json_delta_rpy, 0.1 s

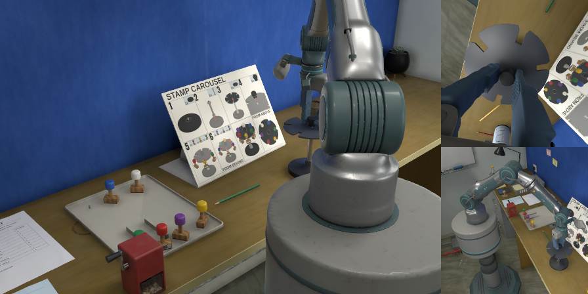R 529 -392 175, 1 2 -100, 96 27 1, 27. Base. Camera -465 636 755, 74 -52 -43, -58 -81 -1

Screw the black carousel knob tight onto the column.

{"arm": {"position": {"x": -0.3, "y": -2.7, "z": 0.0}, "rotation": {"roll": -0.2, "pitch": 0.1, "yaw": -12.6}, "grip": 0.01}}
